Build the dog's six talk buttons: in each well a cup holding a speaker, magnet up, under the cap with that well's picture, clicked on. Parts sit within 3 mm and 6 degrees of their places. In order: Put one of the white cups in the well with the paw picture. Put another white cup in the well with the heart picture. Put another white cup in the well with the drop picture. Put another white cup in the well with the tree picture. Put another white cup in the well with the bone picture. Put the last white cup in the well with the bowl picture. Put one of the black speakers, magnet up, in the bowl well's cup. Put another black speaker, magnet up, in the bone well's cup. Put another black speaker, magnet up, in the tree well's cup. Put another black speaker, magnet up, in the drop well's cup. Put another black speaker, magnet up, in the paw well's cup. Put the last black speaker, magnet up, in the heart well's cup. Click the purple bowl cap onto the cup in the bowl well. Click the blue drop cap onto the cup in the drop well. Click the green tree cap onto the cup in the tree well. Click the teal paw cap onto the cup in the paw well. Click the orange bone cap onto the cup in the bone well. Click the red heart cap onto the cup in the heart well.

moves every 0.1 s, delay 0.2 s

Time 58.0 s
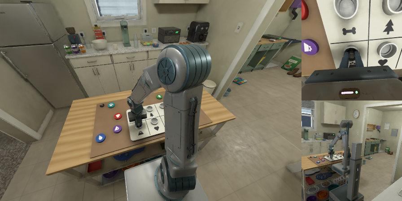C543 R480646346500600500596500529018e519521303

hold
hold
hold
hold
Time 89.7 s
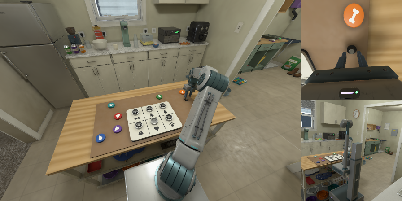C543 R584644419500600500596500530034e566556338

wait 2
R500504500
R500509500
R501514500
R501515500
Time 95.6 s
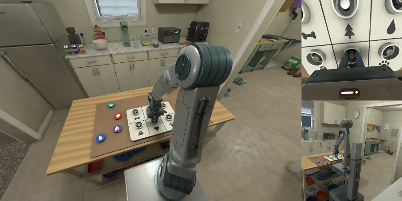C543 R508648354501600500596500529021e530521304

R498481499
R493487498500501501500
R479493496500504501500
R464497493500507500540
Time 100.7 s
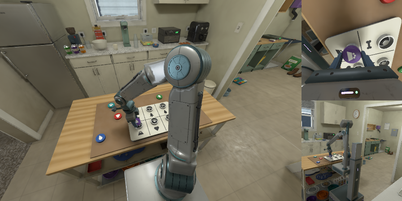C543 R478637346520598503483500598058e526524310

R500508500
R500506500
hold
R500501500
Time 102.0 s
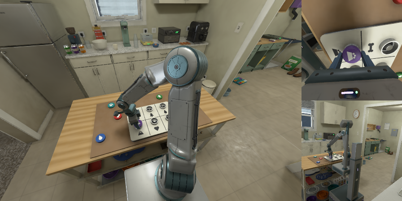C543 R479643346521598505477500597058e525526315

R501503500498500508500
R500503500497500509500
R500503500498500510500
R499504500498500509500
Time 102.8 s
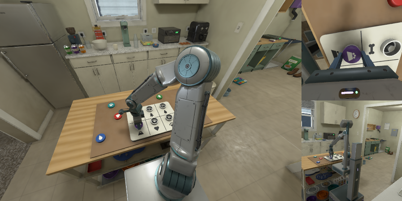C543 R480646346502600501477500597058e533526314

R500508500
hold
hold
R500504500
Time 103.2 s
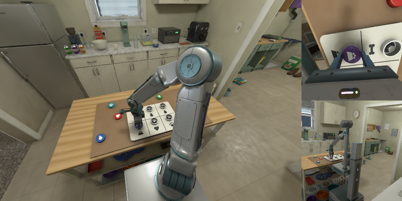C543 R480646346500600500477500597058e534526315

R500501500500500500516
hold
hold
hold
R500497500
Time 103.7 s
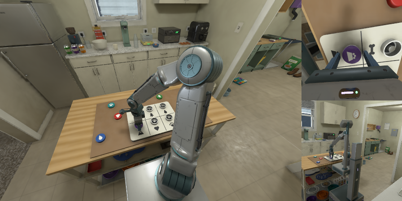C543 R480646346500600500477500597074e534526314

R498490499500501500500
R494481498500503500500
R480479494500508500500
R465482488500513500500
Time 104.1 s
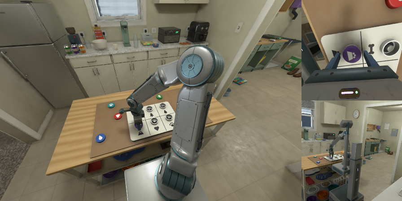C543 R479644346500600500478500597074e534525313

R447490483500519499500
R437496478500524499500e463507514
R431500477500526500500
R430500476500527500500
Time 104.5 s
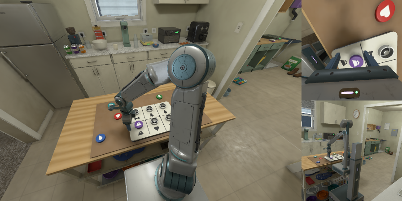C543 R464637341501600500498500600074e527523310

R430500476500527501500
R432501476500526500500
R441502480500522501500
R453503484500518501500
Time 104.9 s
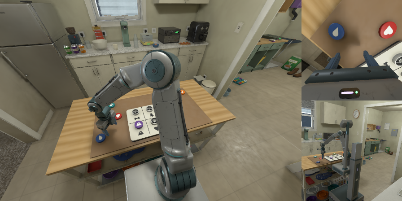C543 R436637331500600500535500594074e509528316

R472509491500511501500
R487515496500505500500e485511508
R496516499
R499512500
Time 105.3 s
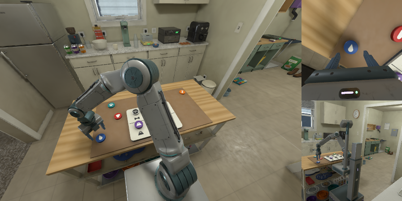C543 R419640325500600500554500584074e494534317

R501506500
hold
R500500500
hold
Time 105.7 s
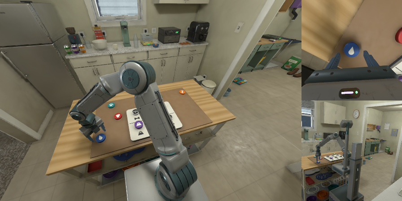C543 R419644325501600500555500584074e491537320

hold
R500506500
R500513500
R500519500
R501520500
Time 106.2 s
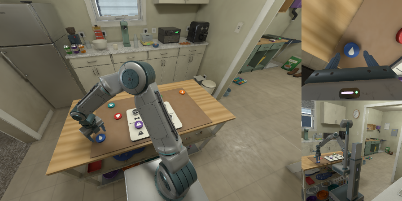C543 R418646325500600500554500584074e491537320

R501516500
R501510499
R500504500
hold
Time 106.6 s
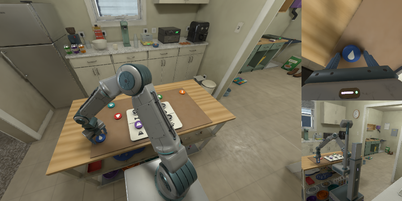C543 R419653325500600500554500584074e488540322

hold
R500500500500500500475
hold
hold
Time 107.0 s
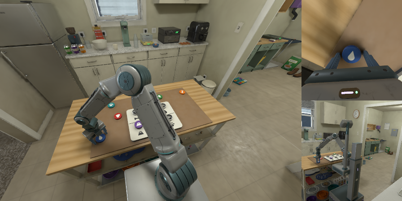C543 R419653325500600500554500584069e487540322

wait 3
R508490505500501500500
R518478511500502500500
R534465522499504499500
R547461530498505498500
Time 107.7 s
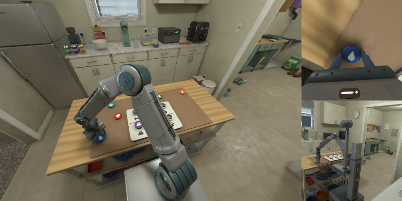C543 R420652326501600500555500584058e489539322

R557469537498506497500e547480493
R562482539498506497500
R564494541497507496500
R565499541497507496500
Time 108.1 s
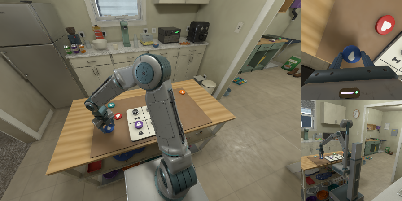C543 R436639337502600498560500580058e505530318

R564500541497507497500
R564500541498507497500
R564500541498507497500e528502506
R563500540498506497500
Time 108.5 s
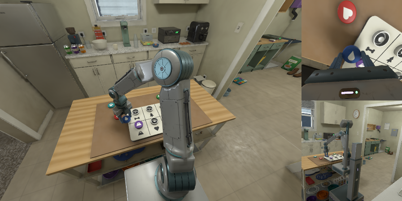C543 R462637353506600494567500574058e518528318

R563500541497506497500
R563500540497507497500
R563500540498507497500
R563500540498507498500
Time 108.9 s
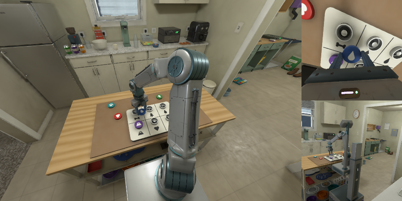C543 R491637372509599489575500567058e531530322

R560500539498506498500e524515518
R555501535498506498500e523517518
R541502526498504498500
R526504516499503498500
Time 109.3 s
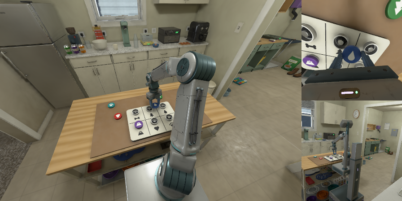C543 R513637386511598485580501560058e538534327

R512506508
R504509503
R500508500
R499506499
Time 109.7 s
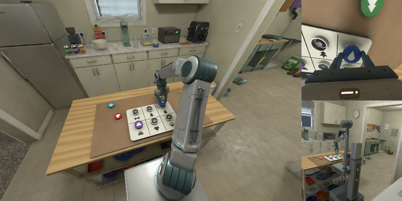C543 R526639394512598483583500556058e543539332

hold
hold
hold
R500503500
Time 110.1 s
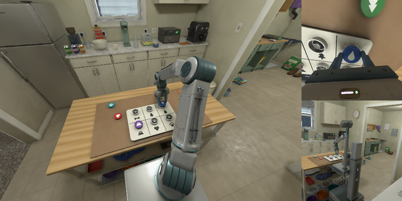C543 R525641394512598483583500556058e543539332

R500505499
R500506498
R501505498
R502504497500500501500
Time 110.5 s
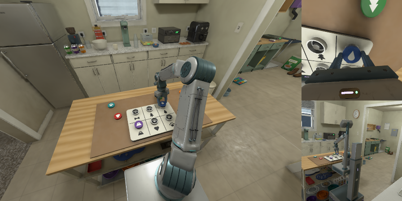C543 R525642393512598483583500556058e543540332

R502503497502500502500
R501502498505500503500
R500503499507500504500
R500503499508500505500
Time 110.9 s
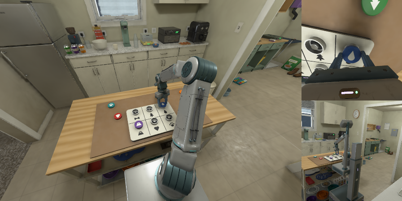C543 R526644392510599486583500556058e544539331

R500503500508500506500
R500504500507500505500
R500506501506500504500
R500508500503500503500
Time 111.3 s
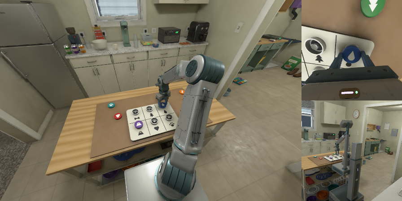C543 R526645393503600496583500556058e546536328

R499509500
R499509500
hold
hold
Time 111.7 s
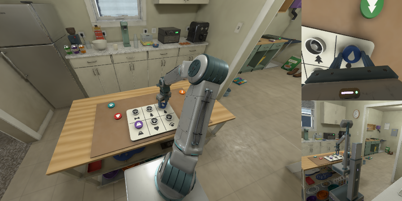C543 R526646393500600500583500556058e547535326

R500505500
R500502500500500500516
R500501500
hold
hold
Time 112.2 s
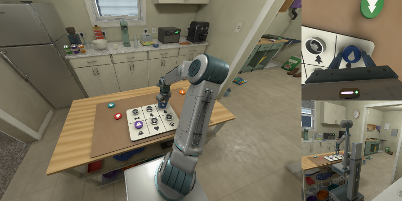C543 R526646392500600500583500556074e547535325

R500498500
R500490500
R500482501500501500500
R499481506500506500500
R498487512500514500500
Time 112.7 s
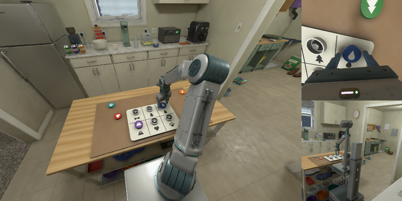C543 R526642393500600500583500556074e547534324

R497494524499527500500
R496498533500539500500e491514523
R495501542500548500500
R495500544500552500500
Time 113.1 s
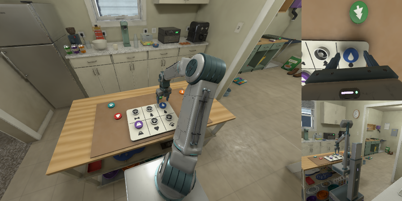C543 R525639399500600500595500533074e545534325

R494500545500553499500
R494501544500552499500
R495502538501545499500
R497503530501536500500
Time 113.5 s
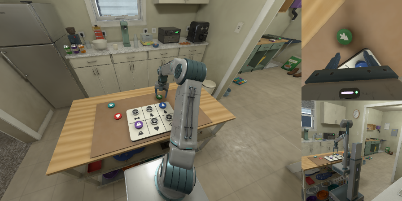C543 R523639417500600499593500462074e539543337

R498507518501522500500
R499512509500511500500
R500513503
R500510501
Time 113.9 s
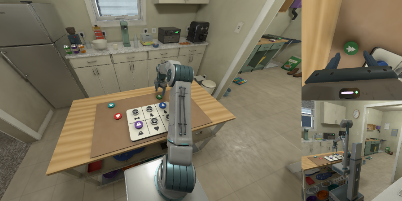C543 R522642428500600500567500426074e532552346

R500506500
hold
hold
hold
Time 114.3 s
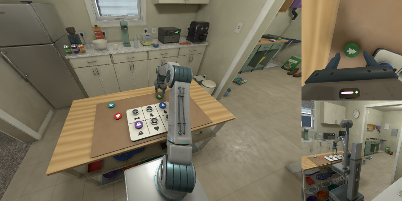C543 R522644428500600500567500425074e532553347

R499506499e504502501
R499512499
R500519499
R500519500
R500516500
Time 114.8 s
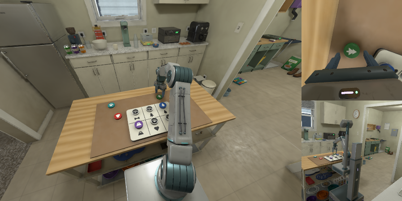C543 R521647428500600500567500426074e533554348

R500510500
R500505500
hold
hold
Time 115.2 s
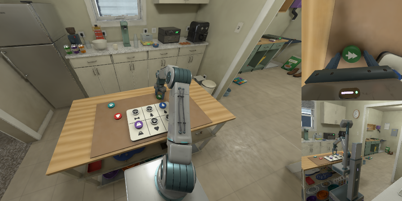C543 R521653428500600500567500426074e533557350

R500500500501500500475
hold
hold
hold
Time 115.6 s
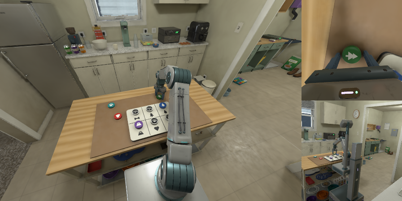C543 R521654428500600500567500426058e533557349

hold
hold
R498490496499494500500
R495478491499485501500
R491465484498471502500
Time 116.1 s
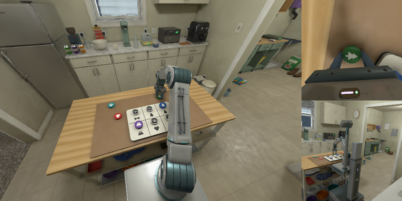C543 R521654428500600500567500426058e533557349

R488460477497459502500
R485469472496450501500
R484482470496446501500
R483494469496445501500e508489489
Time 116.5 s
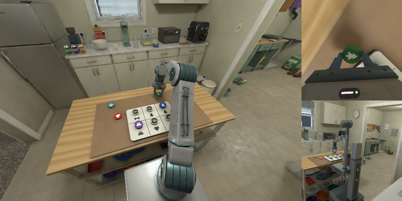C543 R517640420499600497593500462058e535549344

R484498469496445500500e508491490
R485499469496444499500
R484500470496444498500
R484500471496444498500
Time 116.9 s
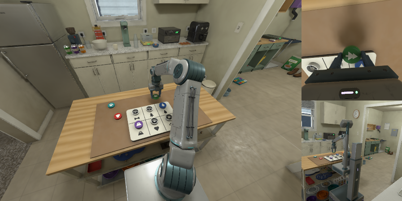C543 R511637408503600493593500537058e538544338

R484499471497445497500
R485499471498445497500e501488486
R485499472499445496500e502487484
R486500474500447496500e502488484
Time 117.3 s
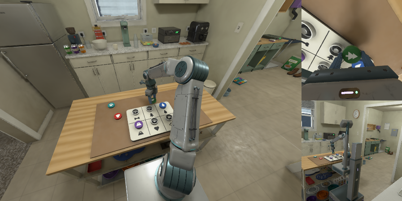C543 R504637395514599496530500595058e538538332

R486500476500452497500
R489501482500464498500
R493503488500477499500
R497507495500489500500
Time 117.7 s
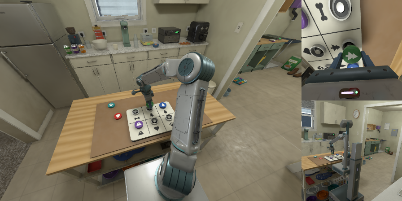C543 R499637386518598506470500595058e538534327

R499509498500496500500
R500509500
R500506500
R500503500
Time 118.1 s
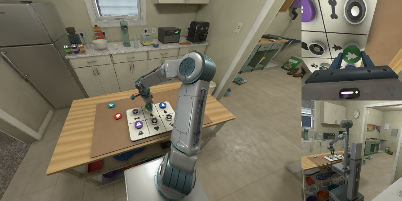C543 R498640384518598509456500590058e538534326

hold
hold
hold
R500502501
R500505501
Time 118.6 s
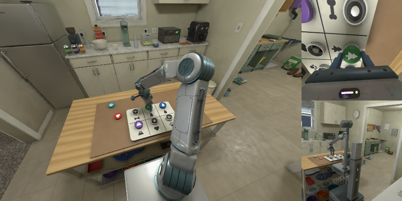C543 R498641384518598509456500590058e538534327

R501506501
R502505501
R502504501500500501500
R503503501499500502500
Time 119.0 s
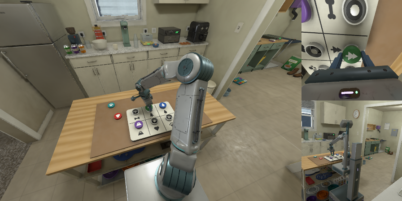C543 R498643384518598509456500590058e538535328

R502503501498500505500
R501503501497500507500
R500503500496500509500
R500503500495500509500
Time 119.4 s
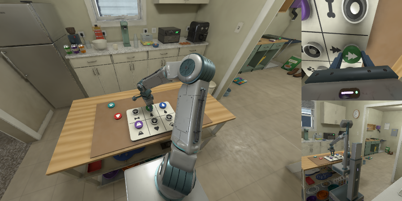C543 R499645385512599506456500590058e541536329

R499504500496500508500
R499506500497500507500
R499507500
R500508500499500502500
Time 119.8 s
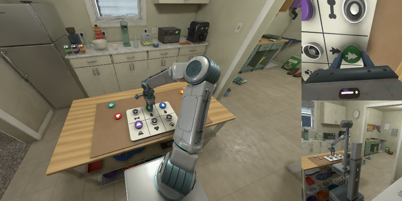C543 R498646385503600501456500590058e546538330

R499508500
hold
hold
R500504500
R500501500499500500516
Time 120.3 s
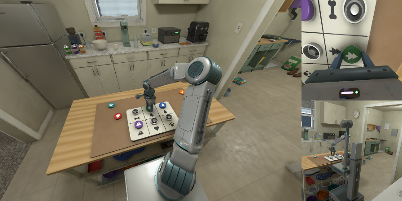C543 R498646385500600500456500590058e548539331

hold
hold
R500499500
R500497500
